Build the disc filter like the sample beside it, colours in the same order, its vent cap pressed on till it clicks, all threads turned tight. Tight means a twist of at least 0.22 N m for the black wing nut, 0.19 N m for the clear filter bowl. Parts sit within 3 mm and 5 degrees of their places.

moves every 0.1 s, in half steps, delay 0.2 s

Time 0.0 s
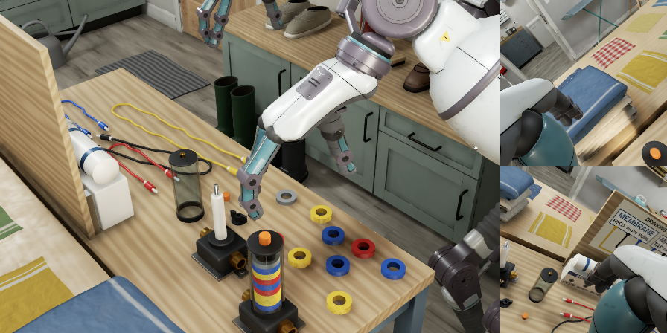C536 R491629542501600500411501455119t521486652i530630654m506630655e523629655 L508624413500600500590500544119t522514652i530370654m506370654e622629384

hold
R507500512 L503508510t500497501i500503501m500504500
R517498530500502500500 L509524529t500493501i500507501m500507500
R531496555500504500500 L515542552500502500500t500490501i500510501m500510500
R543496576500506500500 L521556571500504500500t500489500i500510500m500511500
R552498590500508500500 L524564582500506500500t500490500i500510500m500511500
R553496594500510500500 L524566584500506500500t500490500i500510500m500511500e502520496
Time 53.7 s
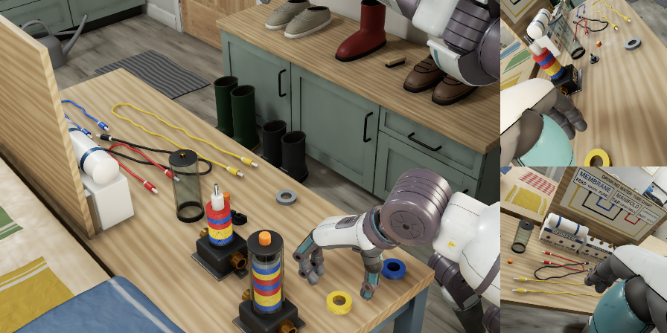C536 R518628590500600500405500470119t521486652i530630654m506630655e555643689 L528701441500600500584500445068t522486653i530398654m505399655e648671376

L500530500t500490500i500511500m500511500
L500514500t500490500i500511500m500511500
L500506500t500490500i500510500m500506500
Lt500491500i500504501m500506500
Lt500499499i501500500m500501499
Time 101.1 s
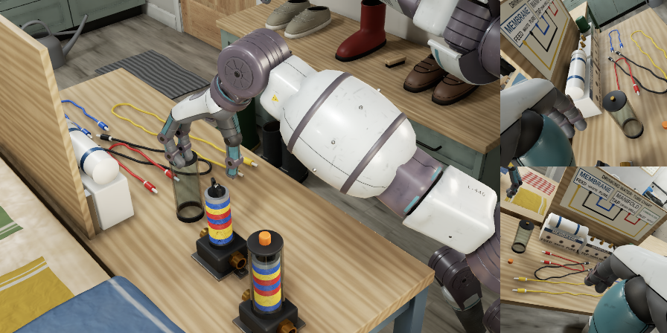C536 R518628590500600500405500470119t521486652i530630654m506630655e556642689 L471658479500600500590500457076t521491653i530394654m506394654e581649409

L477498551500464500500
L477498551500462503500
L477502551500462503500
L478504552500464500500
L477508553500464500500e467478548
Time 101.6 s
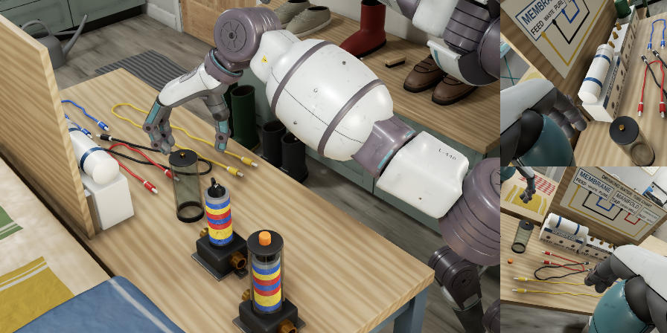C536 R518628590500600500405500470119t521486652i530630654m506630655e555643689 L464658494500600500600500493076t521491653i530394654m506394654e573642419

L475516555500464500500e466482552
Re501498502 L476524552500464500500e465486555
L482536541500470500500
L488536526498478501500
L495530509498488501500
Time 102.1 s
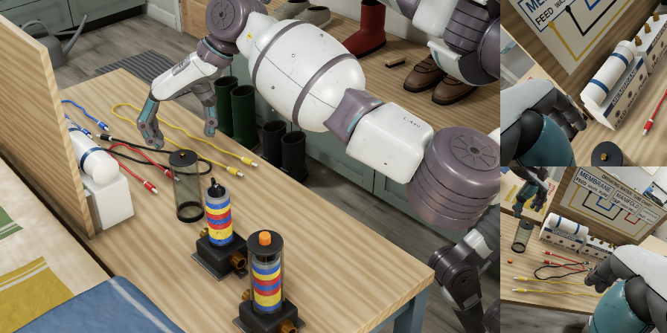C536 R518628591500600500405500470119t521486652i530630654m506630655e556642689 L458664506501600501597499524076t521491653i530394654m506394654e564639432

hold
hold
hold
hold
hold
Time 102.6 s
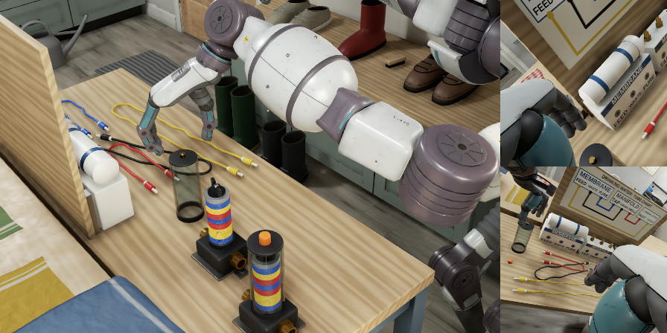C536 R518628590500600500405500470119t521486652i530630654m506630655e556642689 L458667507500600500596500527076t521491653i530394654m506394654e563640434

L497520500t500495500i500504500m500503500
L496540498500498500500t500493500i500505500m500505500
L496554498i500505500
L497556500t500495500i500505500m500505500
L498550501t500496500i500505500m500505500e502522493
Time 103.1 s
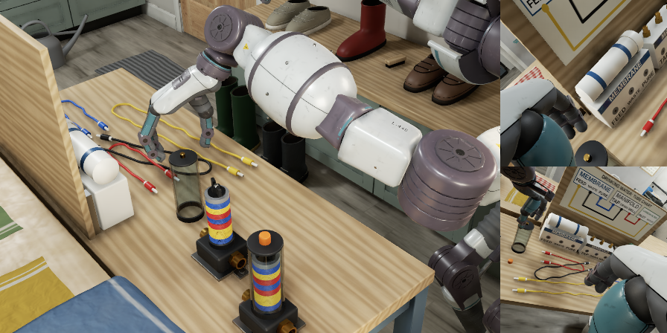C536 R518628590500600500405500470119t521486652i530630654m506630655e556642689 L457674507500600500596500528066t522485653i530399654m506398654e563644434

L500538500t500496500i500505500m500505500
L500520500t500496500i500505500m500505500
Lt500496500i500505500m500505500
Li500505500m500505500
Lt500501500i500505500m500505500
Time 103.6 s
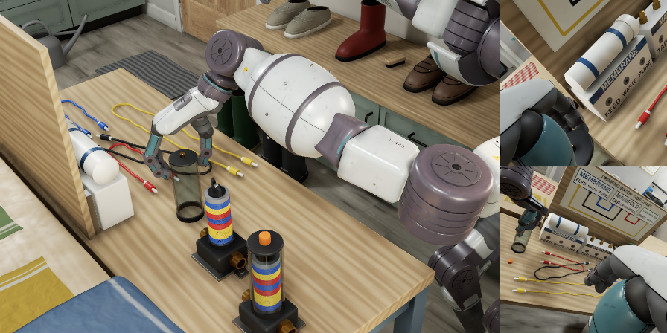C536 R518628590500600500405500470119t521486652i530630654m506630655e555643689 L457682507500600500596500528054t522480653i529406655m506405654e563648433

Lt500497500i500501500m500501500
Lt500491499i500503499
L500498500500498500500t501484498i500506499m500501499
L500478500500494500500i500507499m500503499
L499454498500490500500t501486499i500510499m500506499
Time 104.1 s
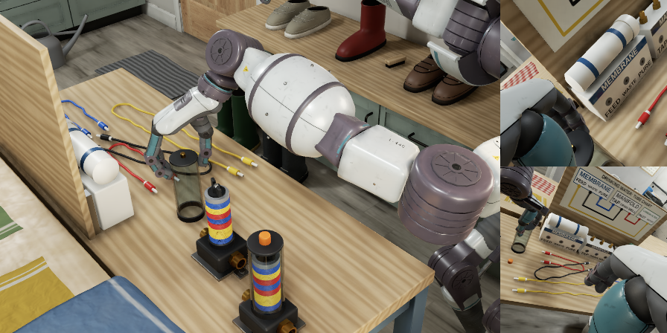C536 R518628590500600500405500470119t521486652i530630654m506630655e555643689 L457682507500600500596500528051t522478653i530408654m506406655e563648433

L502424496500480500500m500507499
L506406492500472500500e495440522
L508396485500468500500t501486498e497432524
Re504498502 L512398477500464500500e499432524
L515410469499462498500e509424516
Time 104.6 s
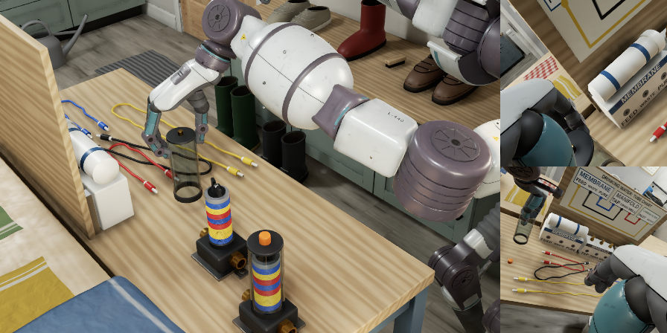C536 R518628590500600500405500470119t521486652i530630654m506630655e555643689 L458662505500600501588500547050t522478653i530409655m505408655e562636437

Re504496502 L520412462497464500500e522392510
L527422451499464498500e531394503
L530426443500462500500e537404498
L534432435500462500500e536420493
L538442427499464498500e538434486
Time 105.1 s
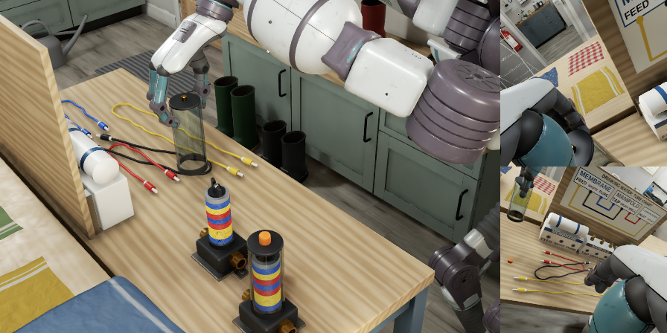C536 R518628590500600500405500470119t521486652i530630654m506630655e556642689 L465638492500600501564500576050t522478653i530409655m505407655e568612439

L541450421499466498500e543440480
L541462421500470500500e539458472
L532492439500478500500
L519518463499486498500
L506520485
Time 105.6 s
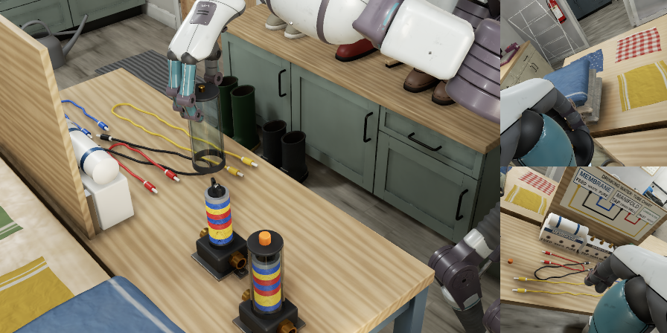C536 R519628590500600500405500470119t521486652i530630654m506630655e556642689 L474629474499600501543499590050t522478653i530409655m505407655e578600432

L500508497499498498500
hold
hold
hold
hold
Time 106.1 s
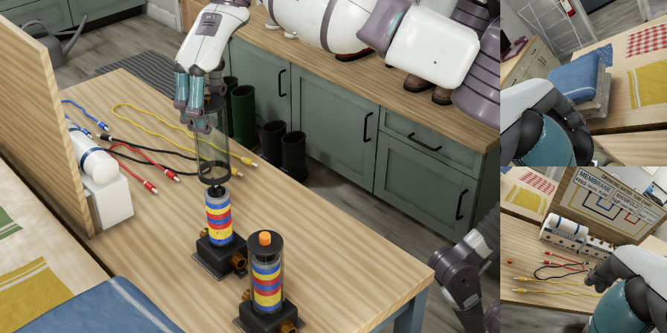C536 R518628590500600500405500470119t521486652i530630654m506630655e556642689 L475632472500600500540500592050t522478653i530409655m505407655e578601431

L499520498
L499540498500498500500
L499554498500490500500e497508497
L499552498500480500500e496492511
L500544500500472500500e490496519
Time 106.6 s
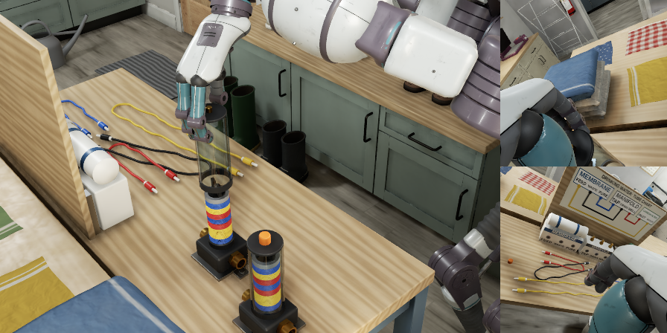C536 R518628590500600500405500470119t521486652i530630654m506630655e556642689 L475639472500600500538500593050t522478653i530409655m505407655e577604430

L500538500500468500500e486492527
L500534500499464498500e487486534
L500530500499464498500e483496533
L500530497500464500500e483498530
L500530497500464500500e486492533
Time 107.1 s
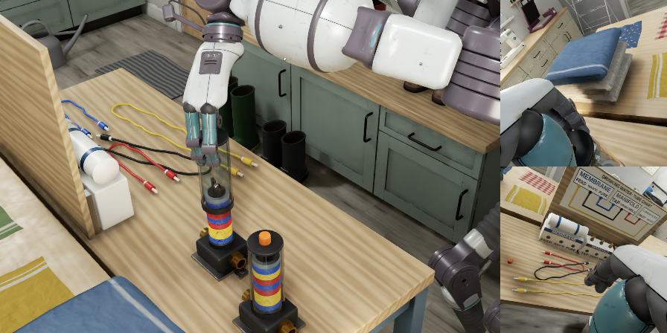C536 R518628590500600500405500470119t521486652i530630654m506630655e556642689 L475650471500600500508500600050t522478653i530409655m505407655e574602437

L502528499500466500500e483496533
L501530502499466498500e483500533
L500532500499464498500e484500534
L500532500500464500500e486496536
L500536497500466500500e486498533
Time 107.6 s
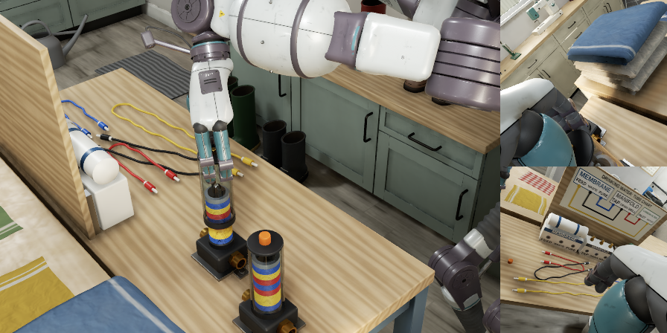C536 R518628590500600500405500470119t521486652i530630654m506630655e556642689 L475658471500600500475500597050t522478653i530409655m505407655e569601446

L500540497500468500500e482510525
L502542499500478500500
L500540500499490498500
L499522498
hold
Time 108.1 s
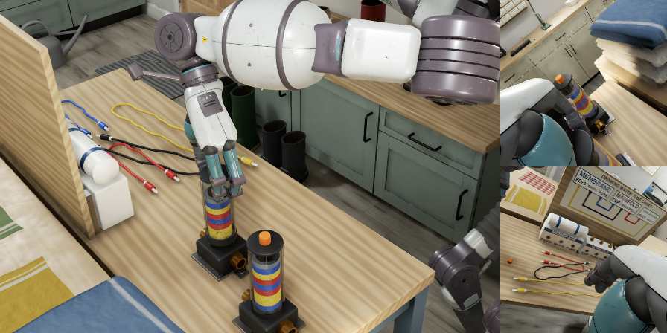C536 R518628590500600500405500470119t521486652i530630654m506630655e556642689 L475669471500600500453500588050t522478653i530409655m505407655e566604450

L502504499
hold
L502504499500502500500
L503504500500510500500
L503504500502520499500
